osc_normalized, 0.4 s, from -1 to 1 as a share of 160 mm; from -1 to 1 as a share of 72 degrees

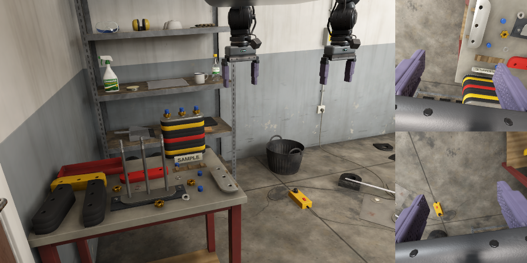R 289 -419 366, 0 0 -100, 0 100 0, 94. L 316 -54 387, 0 0 -100, 0 100 0, 94. Base. Camera -571 305 573, 91 -20 -36, -24 -97 -5

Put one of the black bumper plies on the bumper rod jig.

[-0.001, 0.000, -0.212, 0.000, 0.000, 0.000, -1.00, 0.000, 0.002, -0.215, 0.000, 0.000, 0.000, -1.00, 0.000, 0.000, 0.000]
